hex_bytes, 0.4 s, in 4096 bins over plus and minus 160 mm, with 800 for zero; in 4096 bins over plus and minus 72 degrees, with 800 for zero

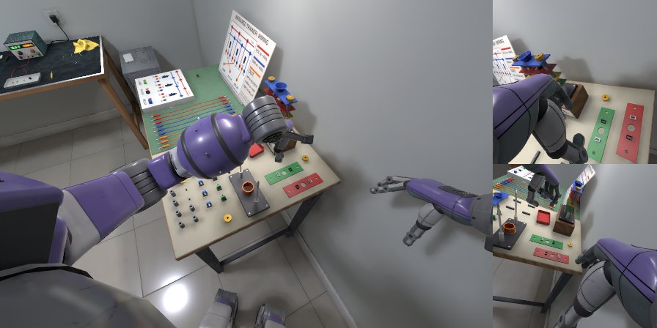R 322 405 154, -17 99 -3, -16 0 99, 96, tips 15 -12 123, 21 106 124, 4 106 125, -13 107 122. L 109 433 356, 14 99 -5, -31 0 -95, 29, tips 15 -17 110, 16 -78 113, 6 -44 73, -10 -40 64. Base. Camera 605, 0 82 58, 100 0 0

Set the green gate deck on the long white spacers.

8008008008008008000008008008008008008008008008008008008008466E5A9E82D76B5D6B057FF8087EC8027FE7D98098018168007FC816800800800
